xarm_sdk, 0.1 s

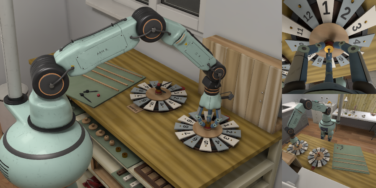R 581 -202 59, 0 0 -100, -80 -60 0, 27, tips 0 -21 147, 19 11 147, -19 11 147. Base. Camera -432 -1060 974, 52 68 -51, 79 -61 0
arm.set_servo_cartesian([581.4, -202.3, 59.4, 179.9, -0.2, -53.2])
arm.set_gripper_position(161)
arm.move_thumb(0.0, -20.6, 146.6)
arm.move_index(18.8, 11.2, 147.0)
arm.move_middle(-18.9, 11.0, 146.9)
base.move(0.0, 0.0, 0.0)

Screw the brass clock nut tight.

arm.set_servo_cartesian([581.4, -202.3, 59.0, 179.9, -0.2, -53.2])
arm.set_gripper_position(49)
arm.move_thumb(0.0, -17.6, 146.7)
arm.move_index(14.3, 8.7, 145.9)
arm.move_middle(-14.5, 8.6, 145.9)
base.move(0.0, 0.1, 0.0)
